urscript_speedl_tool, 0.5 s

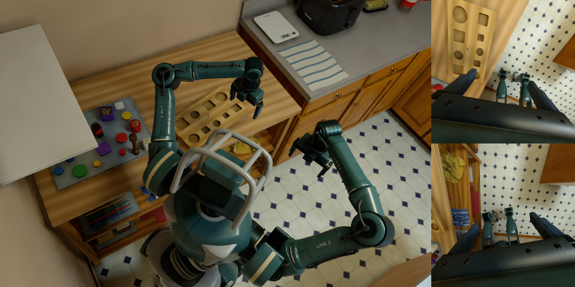R 412 1007 553, 1 100 0, 76 0 -65, 110. L 209 1027 802, 1 100 1, 71 -1 -70, 110. Base. Camera 1299, 8 85 52, 100 -10 0

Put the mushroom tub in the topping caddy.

speedl(in_tool([0.000, 0.000, 0.000, 0.00, 0.00, 0.00]), a=5) # right
rq_move(0) # right
speedl(in_tool([-0.104, -0.153, 0.140, -0.01, 0.00, 0.17]), a=5) # left
rq_move(36) # left
set_base([0.000, 0.000, 0.000])
